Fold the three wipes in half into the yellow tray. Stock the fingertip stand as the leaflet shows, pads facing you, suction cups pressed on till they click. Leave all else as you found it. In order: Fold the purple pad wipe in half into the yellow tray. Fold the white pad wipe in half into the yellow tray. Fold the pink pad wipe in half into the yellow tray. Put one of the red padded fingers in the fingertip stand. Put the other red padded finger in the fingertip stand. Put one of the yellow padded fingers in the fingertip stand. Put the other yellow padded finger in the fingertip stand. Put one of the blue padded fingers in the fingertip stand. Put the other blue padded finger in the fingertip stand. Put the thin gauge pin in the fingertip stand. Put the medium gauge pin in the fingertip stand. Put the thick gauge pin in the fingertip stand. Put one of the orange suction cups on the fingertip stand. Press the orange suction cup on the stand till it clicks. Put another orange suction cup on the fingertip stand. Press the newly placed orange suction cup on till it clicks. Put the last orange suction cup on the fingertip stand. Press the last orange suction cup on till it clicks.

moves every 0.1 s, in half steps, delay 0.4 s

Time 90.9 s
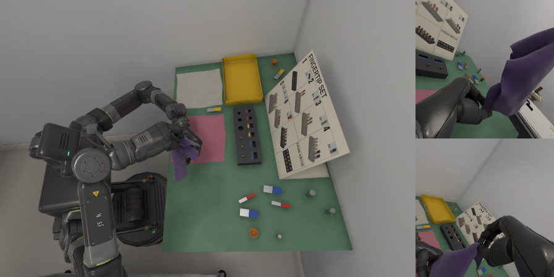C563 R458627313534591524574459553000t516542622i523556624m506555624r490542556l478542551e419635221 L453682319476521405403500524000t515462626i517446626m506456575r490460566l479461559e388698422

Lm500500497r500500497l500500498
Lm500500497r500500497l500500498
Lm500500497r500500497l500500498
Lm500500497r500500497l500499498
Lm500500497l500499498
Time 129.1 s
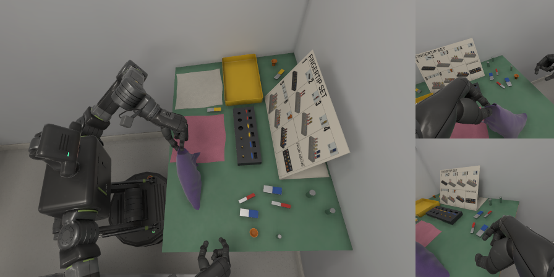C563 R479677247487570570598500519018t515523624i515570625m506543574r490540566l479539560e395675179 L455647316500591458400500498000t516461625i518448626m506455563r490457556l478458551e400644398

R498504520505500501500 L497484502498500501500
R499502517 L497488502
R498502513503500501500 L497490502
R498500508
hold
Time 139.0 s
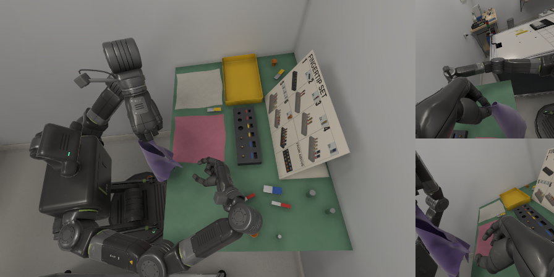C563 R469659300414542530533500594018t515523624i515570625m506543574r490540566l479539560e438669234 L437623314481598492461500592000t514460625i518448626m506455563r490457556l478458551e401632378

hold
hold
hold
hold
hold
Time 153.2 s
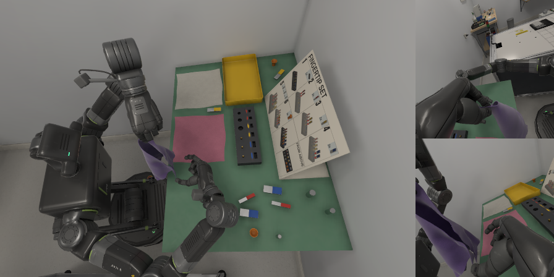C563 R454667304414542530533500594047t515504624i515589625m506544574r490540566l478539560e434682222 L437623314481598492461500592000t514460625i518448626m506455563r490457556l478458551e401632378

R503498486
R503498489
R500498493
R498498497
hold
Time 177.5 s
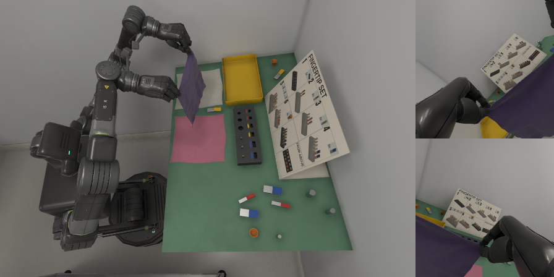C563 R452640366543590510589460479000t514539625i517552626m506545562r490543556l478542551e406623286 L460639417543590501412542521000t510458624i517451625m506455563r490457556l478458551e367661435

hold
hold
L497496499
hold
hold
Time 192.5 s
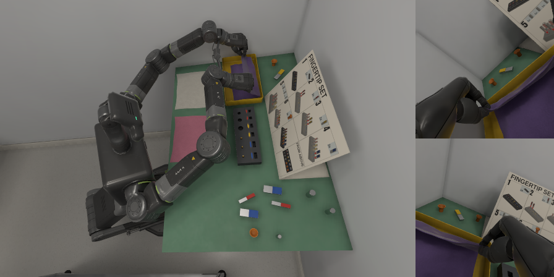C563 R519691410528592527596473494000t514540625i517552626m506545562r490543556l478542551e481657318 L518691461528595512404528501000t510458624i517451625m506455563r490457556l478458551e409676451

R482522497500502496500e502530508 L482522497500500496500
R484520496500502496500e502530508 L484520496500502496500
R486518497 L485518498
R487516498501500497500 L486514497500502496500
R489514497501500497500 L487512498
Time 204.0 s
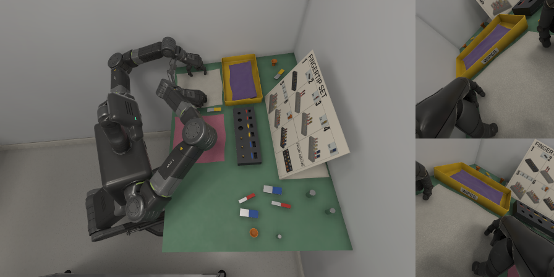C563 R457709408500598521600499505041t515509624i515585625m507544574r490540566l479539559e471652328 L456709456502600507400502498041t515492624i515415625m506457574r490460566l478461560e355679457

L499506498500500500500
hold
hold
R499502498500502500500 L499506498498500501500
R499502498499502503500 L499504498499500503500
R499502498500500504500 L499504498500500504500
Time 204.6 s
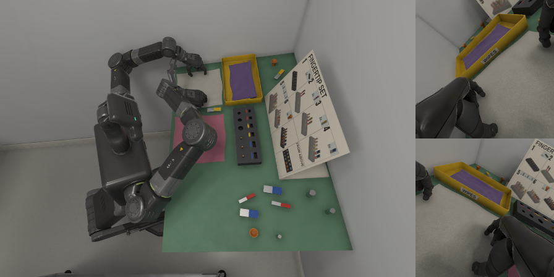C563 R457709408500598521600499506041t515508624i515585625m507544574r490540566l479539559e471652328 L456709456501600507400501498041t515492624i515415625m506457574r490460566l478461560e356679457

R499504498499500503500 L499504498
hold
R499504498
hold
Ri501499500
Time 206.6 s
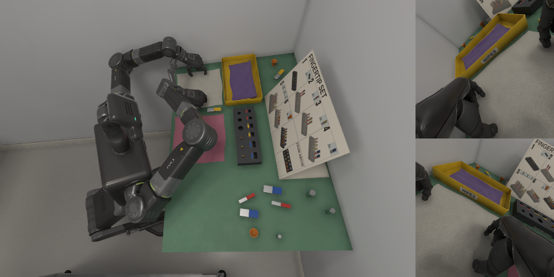C563 R457709408499598521600500505036t516513624i515584626m507544571r490540563l479540556e471653328 L456709456500600507400500498041t515492624i515415625m506457574r490460566l478461560e356679457

Rt500512499i501486499m500500497r500501498l500501498 Lt500488500i500512500
R497504499t500512498i501486498m500500497r500501497 Li501500500
Rt500512498i501486498m500500497l500501498 Lt501496500i501504500
Rt500510498i500487498m500501498r500501498 Lt501492499i501509499m500500497r500500497l501500498
R497504499t500508499i500490499m500501498l500501499 Lt501488499i502515499
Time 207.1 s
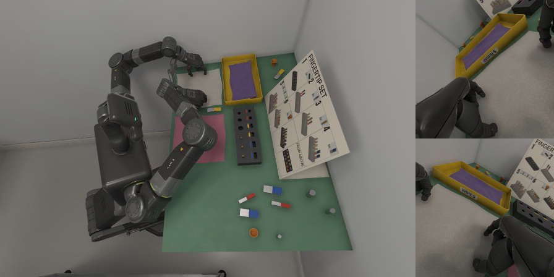C563 R457709408499598521600500505032t516515624i515581625m507544567r490541560l479540554e471653328 L456709456500600507400500498038t515490624i514417625m506457574r490460566l478461560e356679457

Rt500506500i500490499r499501499 L499506498t501487499m500500497r500500497l501500497
R496506498t500505500i501491499r499501499 Lt501487498i501514498m500500497r500500497
Rt500505499i501490498 Lt501489498i501513498m500500497r500500497l501500497
R493506497t500505499i501489498 Lt500491499i501513498m500500497r500500497
Lt500494499i501511498m500500497r500500497l500500498
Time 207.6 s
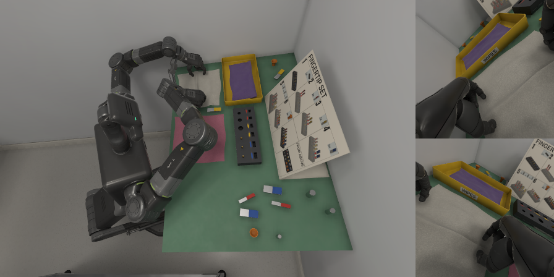C563 R457710408499598521600500504011t516531622i516569624m507545563r490542557l478542551e471653328 L456709456500600507400500498028t515483624i515424625m506457571r490460563l479461558e356679457

Rt500503500i501490498 L495506496t500495499i501510498m500500497l500500498
Rt500503500i501491498 Lt500495499i501509498m500500497r500499498l500499498
Rt500503499i501492498 L496506498
Rt500503499i501492498 Lt500497500i501507499m500499498r499499498l500499499
L496508498t500497500i501507499r499499499l500499499
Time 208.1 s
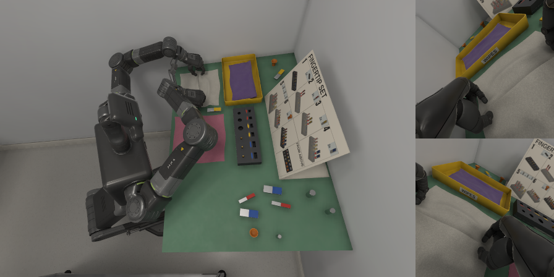C563 R457710408499598521600500504002t516537622i516563624m507545563r490543556l478542551e471653328 L456710456501600507400501498007t516468622i516436624m506457567r491460559l479461554e356679457

Lt500497500i501508499m500499499
Rt500503500 Lt500497499i501509498r500498499l500499499
Ri501493499 Lt500497499
R497506499t500503499 L495508499t500497499i501509497
Rt500504499i501492498
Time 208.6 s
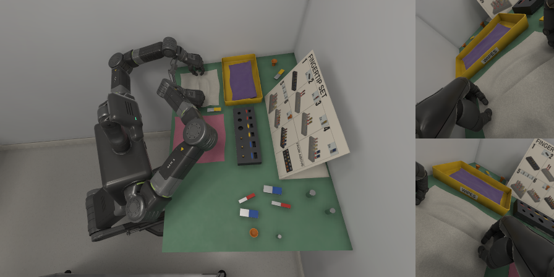C563 R457710408499598521600500505000t516539621i516560623m507545563r490543556l478542551e471653328 L456710456501600507400501498000t516463622i516439624m506456563r490459557l479459552e356680457

Rt500505499i501491498 Li501509498
R495506499
Lt500497500
R495506499t500504499i501494498 Li502509497
Rt499501500i500496499 Lt500496499
Rt499499500i500498499m500500501
Rt499498501i500499500m500499503r500499502l501499501 Lt500497500i501508498
Rt499497501i500499500m500499504r500499503l501499503
R496504498t499498501m500499504r500499503l501499503 Lt500498500
Ri500499500m500500503r500499503l500499503 Lt499500500i500507498
Rt500498500m500500503 Lt499502500i500505499
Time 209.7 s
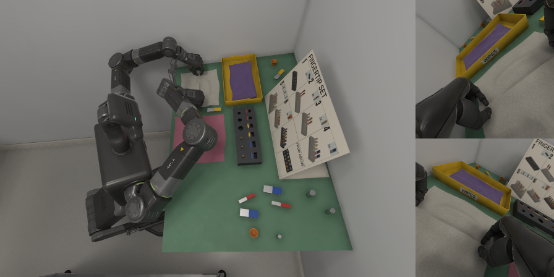C563 R457710408499598522600500504000t516539623i516559625m507545563r490543556l478542551e471653328 L456709456501600507400501498000t516460622i516441624m507455563r490457556l478458551e356680457

Ri500500501r500500502l500499502 Lt499503501i500503500m500500502r500500501l500500501
Rt500503499i501496499m499500502 Lt500498500i501508498m500500503r500501502l500501502
Rt501510497i502490497m499500500r500500499l501500500 L495508499t500491497i502514495m500500502
Rt501515495i502485494m500500497r500500497l501501498 L495506499t501488496i503516494m500499500r499500500l501500500
Lm500500498r500499499
R496502498m500500497r500501497l500501498 Lm500500498r500499498l500499499
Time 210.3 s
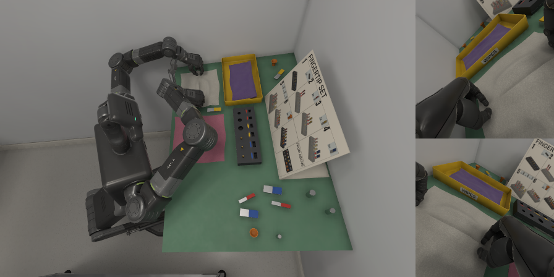C563 R457710408499598522600500505001t516536623i516559625m507544569r490541561l478540556e471653328 L456709456501600507400501498000t516462622i516442625m507456563r490457556l478458551e356680457

Rm500500497r500501497l500500498 Li502515494
Rl500501498 Ll500500499
Rm500501498r500501498l500501498
R499504498m500501498 L497504499t501490496
hold
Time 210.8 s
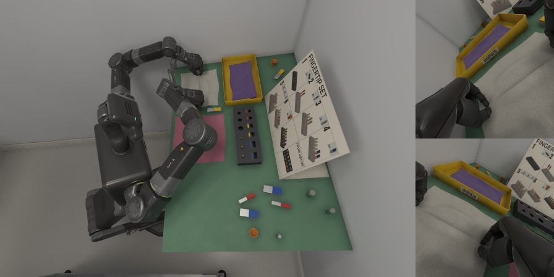C563 R457710408499598521600500505000t516539623i516556624m506544567r490541559l479541554e471653328 L456709456501600507400501498000t516459622i516443625m507455563r490457557l478459552e356679457

hold
Li503515494
L498506497
hold
L498506497
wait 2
R501498497 L498500497
R501492497 L498494497
R501486497 L498488497
R499482498 L498484497
R498480497 L498482497
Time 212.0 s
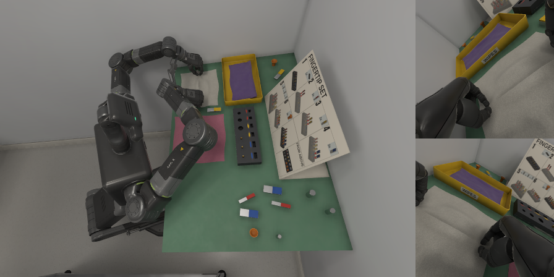C563 R456710408498598521600500505000t516540623i516556624m507545563r490543556l478542551e471653328 L456709456500600507400501497000t517459622i517443625m507455563r490457556l478458551e356679457

R498482497 L501480497
R500482496 L501482497
R501482497 L501482497
R501482497 L499484498
R499484498 L499482498
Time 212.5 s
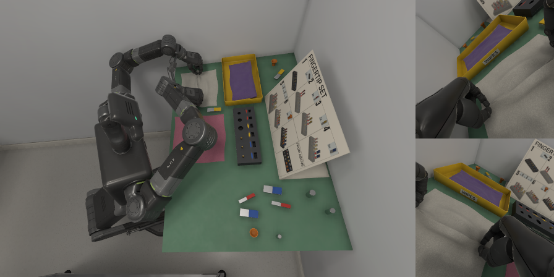C563 R456706408498598521600501505000t516540623i516556624m507545563r490543556l478542551e471652328 L455707456500600507400500498000t517459622i517445624m507455563r490457556l478458551e357679457

R499488498
hold
hold
hold
hold
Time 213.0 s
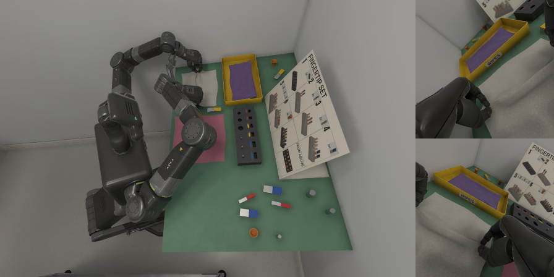C563 R457703408498598521600501505000t516540623i516556624m507545563r490543556l478542551e471650327 L456703456500600507400500498000t517459622i517445624m507455563r490457556l478458551e358679457

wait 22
R498484497502500499500 L498482497
R500470496503500498500 L498468497501500497500
R500456496505500497500 L501454497
R500450496504500495500e489470493 L501450497501502497500
R501444497504500495500e481454488 L502442496502502496500
R501438497504500495500e476446487 L501436497502500496500
R505436497505500497500e481458488 L505436497501500495500
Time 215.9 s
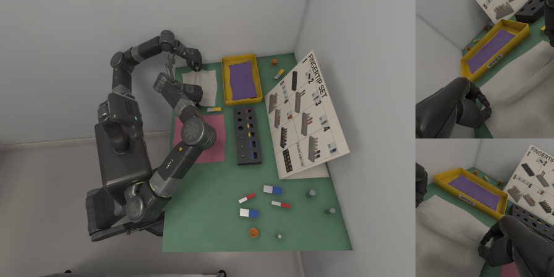C563 R457700408499598522600500505000t516540623i516556624m507545563r490543556l478542551e470649327 L456700456500600507400500498000t517459622i517445624m507455563r490457556l478458551e359679457

R511434498506500494500e486466488 L510434497501500495500
R520438498505502492500e486468485 L518438499502500492500
R525442499504502491500e482468490 L525440499502500492500
R532446499502502492500 L533446501501502490500
R539452502501502490500 L540450501501502490500
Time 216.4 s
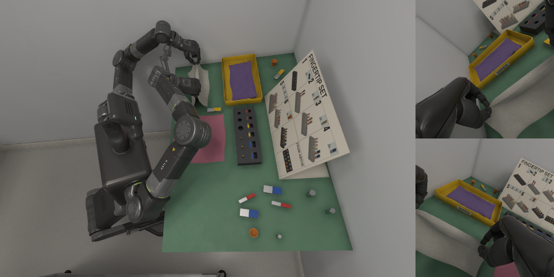C563 R457687408502597525600496505000t516540622i516556624m507545563r490543556l478542551e467639323 L456687456504600508400504498000t517459622i517445624m507455563r490457556l478458551e363676458

R548458502503504489500 L548458502501500490500
R552464501503504489500 L552462501500500488500
R554470500501502490500 L554470500500500488500
R557476501501502490500 L555476502501502490500
R559484502501502490500 L559484502502502492500e541488494
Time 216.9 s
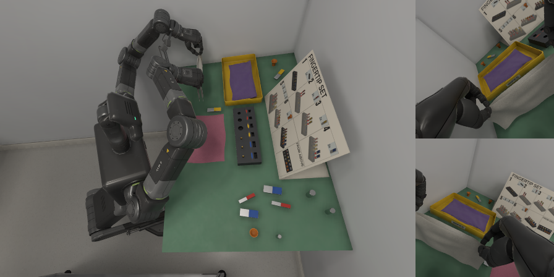C563 R464674409509596528599490503000t516540622i516556624m507545563r490543556l478542551e464632320 L463674456511599509401511499000t517459622i517445624m507455563r490457556l478458551e372673458

R560492504500502493500 L560490504502500492500e541492494
R560496504500502493500e505508501 L560494504502500492500e543494493
R560500504501502495500 L560498504500500493500
R560496504501502495500e513518502 L562498503500500493500
R562498503501502495500e521532508 L561500501500500493500
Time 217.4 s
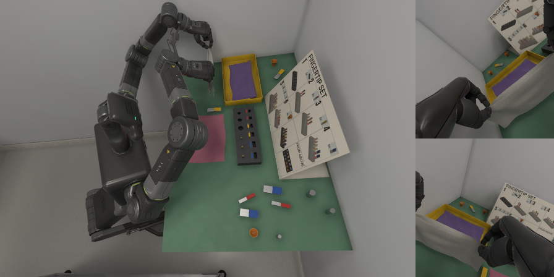C563 R478668410517594528598482501000t516540622i516556624m507545563r490543556l478542551e466632319 L477668458518598508402518500000t517459622i517445624m507455563r490457556l478458551e383671458

R562498503500502493500 L561500501
R562500503501502495500 L562500503501500495500
R559504502501502495500 L562502503501500495500
R561504501501502495500 L561504501500500493500
R561504501 L559504502
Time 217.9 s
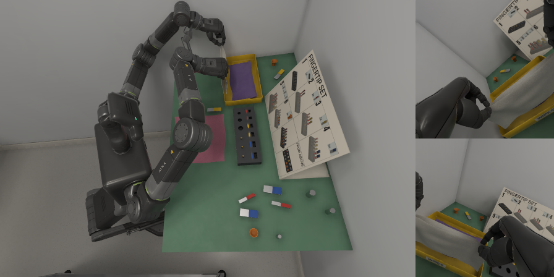C563 R494667412522593528597477499000t516540622i516556624m507545563r490543556l478542551e469636319 L493667459524597509403524500000t517459622i517445624m507455563r490457556l478458551e394670456

R558504500501500495500 L557506501
R554506500 L556504499502500496500
R550506498 L550504498502500496500
R546506498501502497500e508534514 L546504498
R541506499e508536514 L541504499501500497500
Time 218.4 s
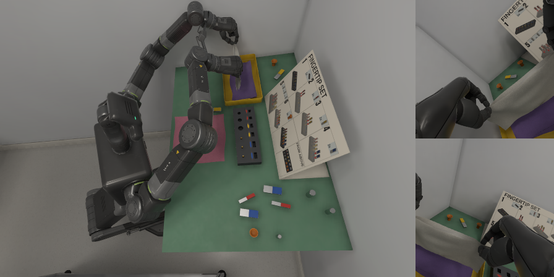C563 R509668413526592528596473498000t516540622i516556624m507545563r490543556l478542551e472641320 L508669460527596509404527500000t517459622i517445624m507455563r490457556l478458551e406669451

R537506499 L537504499
R534502498 L532502499501500497500
R527502498 L527502498501500497500
R522502498501500497500 L524502497
R520502498 L520502498
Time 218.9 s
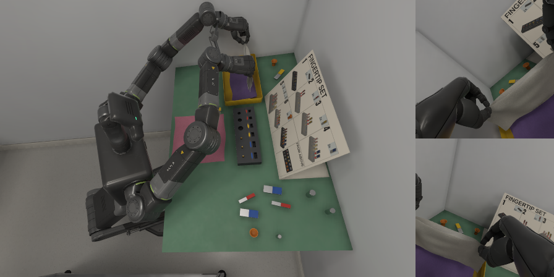C563 R521671413528592528596471498000t516540622i516556624m507545563r490543556l478542551e474647322 L520671461529595509404529501000t517459622i517445624m507455563r490457556l478458551e416668446

R515500498 L514500496
L508498498
R501498497
L498496497
hold
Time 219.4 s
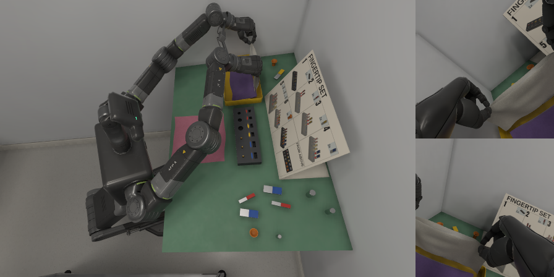C563 R528672414529591528595470497000t516540622i516556624m507545563r490543556l478542551e474650324 L528672461530595509405530501000t517459622i517445624m507455563r490457556l478458551e422667441

hold
hold
hold
hold
hold
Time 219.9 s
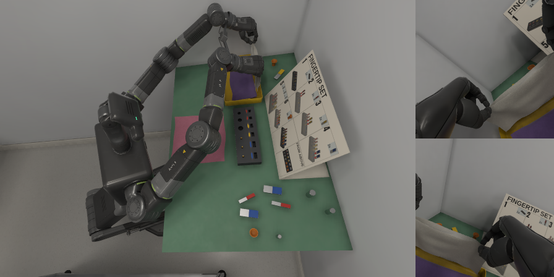C563 R530672414529591528595470497000t516540622i516556624m507545563r490543556l478542551e474650324 L529672462530595509405530501000t517459622i517445624m507455563r490457556l478458551e423667441

hold
hold
hold
hold
hold
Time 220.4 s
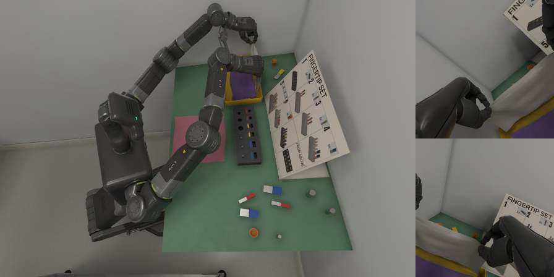C563 R530672414529591528595470497000t516540622i516556624m507545563r490543556l478542551e474650324 L529672462530595509405530501000t517459622i517445624m507455563r490457556l478458551e423667441

hold
hold
hold
hold
hold
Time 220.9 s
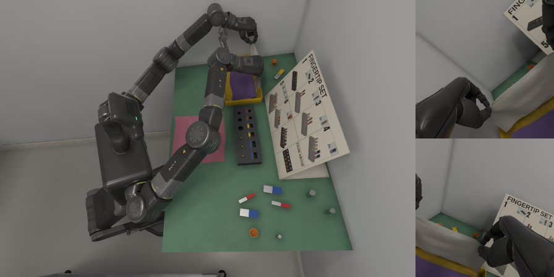C563 R530672414529591528595470497000t516540622i516556624m507545563r490543556l478542551e474650324 L529672462530595509405530501000t517459622i517445624m507455563r490457556l478458551e423667441

hold
R498504497 L498504497
R497512495 L498510497
R497520495498500501500 L496518498
R497522495 L495522496e493512509
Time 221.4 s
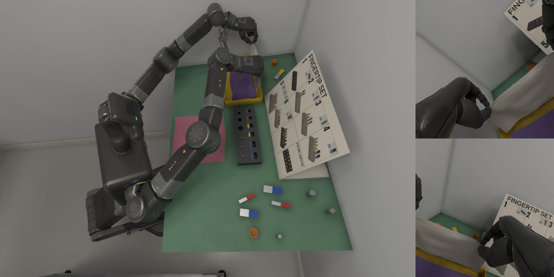C563 R530672414529591528595470497000t516540622i516556624m507545563r490543556l478542551e474650324 L529672462530595509405530501000t517459622i517445624m507455563r490457556l478458551e423667441

R495526496499500503500 L493526497498500501500e491512508
R493526497499500503500 L492526498
R486526497499500503500 L486526497499498503500
R479524496499500503500 L481524495
R475518497499500503500 L475518497502500503500
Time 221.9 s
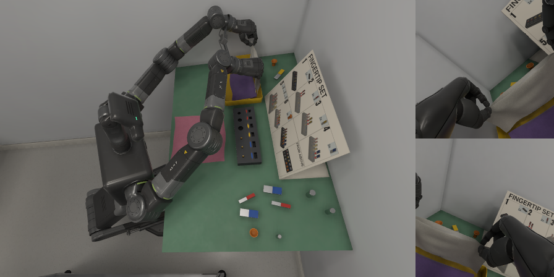C563 R529676414529592527596470498000t516540622i516556624m507545563r490543556l478542551e475652323 L529676461530595509405530501000t517459622i517445624m507455563r490457556l478458551e422669442

R472514496499500503500 L470514497
R470512497499500503500 L470512497499500503500
R470514497499498503500 L470514497499500503500
R472516496500498504500 L472516496499500503500
R474518495 L472518496500500504500
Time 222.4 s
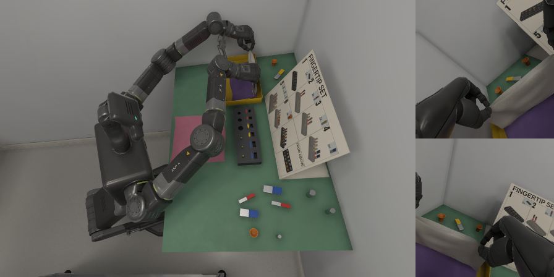C563 R526682414527593527596473498000t516540622i516556624m507545563r490543556l478542551e477654322 L525682461529595509404529500000t517459622i517445624m507455563r490457556l478458551e418673445

R475520497 L475518497
R476520498499500503500 L475520497499500503500
R476522498 L476522498499500503500
R475522497499498503500e507522503 L477520497499500503500
R475522497499498503500 L477520497499500503500
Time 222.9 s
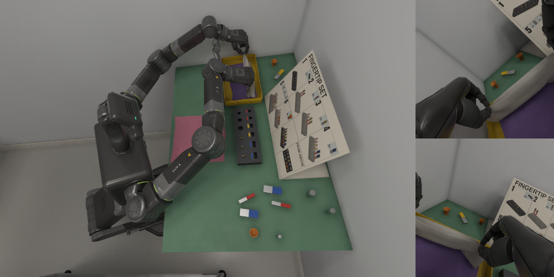C563 R519686414524593527597475498000t516540622i516556624m507545563r490543556l478542551e478655321 L518686461526596509404527500000t517459622i517445624m507455563r490457556l478458551e411676450

R479522496 L477522497500500504500
R479520496499500503500 L477520497
R479522496 L479522496
R481522495501500502500 L481522495499500503500
R484522496501500502500 L482520497
